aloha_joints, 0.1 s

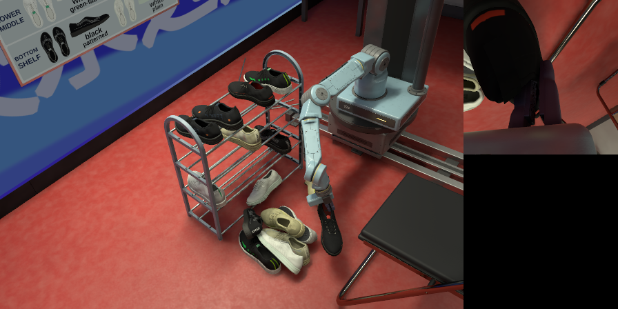R joints 11 86 52 60 -56 62 -34, 688 184 197, -10 37 -92, -67 66 34, 5. Torso joints 8. Base. Camera 1738 748 1593, -51 -54 -67, -66 75 -10
[0.195, 1.505, 0.907, 1.044, -0.981, 1.081, -0.592, 0.07, 0.008, 0.000, 0.000, 0.000]

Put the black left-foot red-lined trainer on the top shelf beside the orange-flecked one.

[0.177, 1.348, 0.849, 1.151, -0.962, 1.114, -0.341, 0.00, 0.008, 0.000, 0.000, 0.000]
